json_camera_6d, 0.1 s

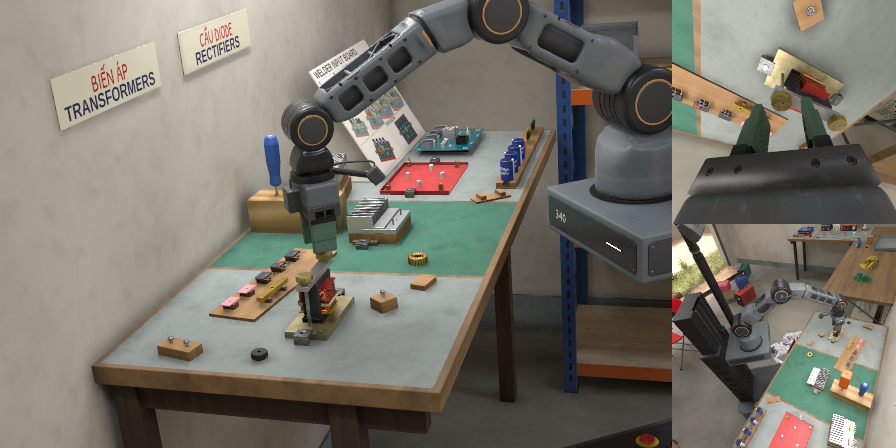R -26 24 1499, 10 94 34, 31 30 -90, 41. Base. Camera 644, -10 -94 -33
{"arm": {"position": [-0.026, 0.024, 1.499], "rotation": [0.945, -0.194, 0.262, 0.311, 0.296, -0.903], "gripper": 0.041}, "base": [0.000, 0.000, 0.000]}

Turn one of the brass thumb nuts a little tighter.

{"arm": {"position": [-0.023, 0.035, 1.507], "rotation": [0.846, -0.267, 0.462, 0.523, 0.244, -0.816], "gripper": 0.041}, "base": [0.000, 0.000, 0.000]}
